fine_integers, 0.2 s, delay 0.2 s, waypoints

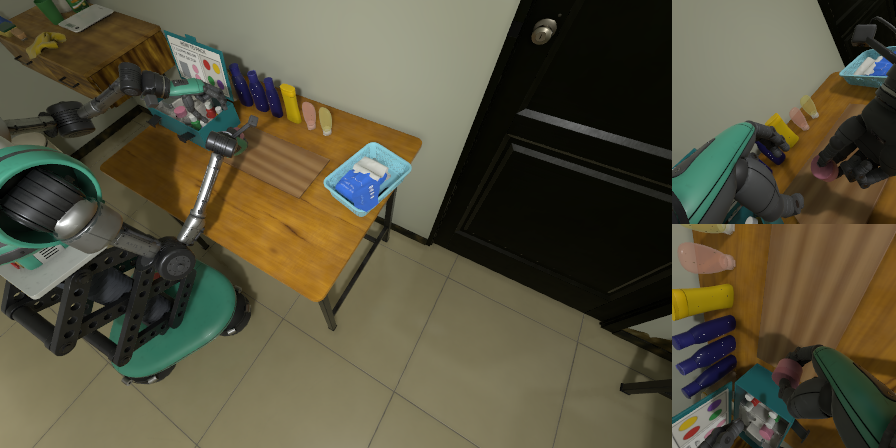R 548 -195 858, 54 84 -7, 20 -21 -96, 27, tips 20 60 114, 24 103 124, 7 101 125, -10 40 66, -22 39 59. L 549 -154 909, 20 -19 -96, -82 50 -27, 57, tips 15 -11 124, 24 -83 126, 7 -83 125, -10 -40 66, -21 -39 60. Base. Camera 47 -903 1528, 43 30 -86, 47 -88 -7
54848,-19457,85758,-16647,2387,-6564,2655,1963,6042,11392,2370,10325,12370,655,10070,12509,-963,4026,6595,-2161,3935,5915,54870,-15376,90927,-14766,26534,-4108,5743,1457,-1072,12425,2374,-8324,12565,665,-8305,12544,-1002,-4036,6593,-2108,-3876,5974,0,0,0

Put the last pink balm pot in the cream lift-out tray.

55168,-19142,85269,-16646,2361,-6599,1200,2157,7057,10627,2319,9537,12575,650,9755,12535,-963,4030,6578,-2147,3935,5919,55383,-17737,86842,-14773,26496,-4180,5757,1461,-1063,12425,2372,-8341,12565,662,-8315,12544,-1007,-4047,6557,-2078,-3869,5980,3,-6,-6
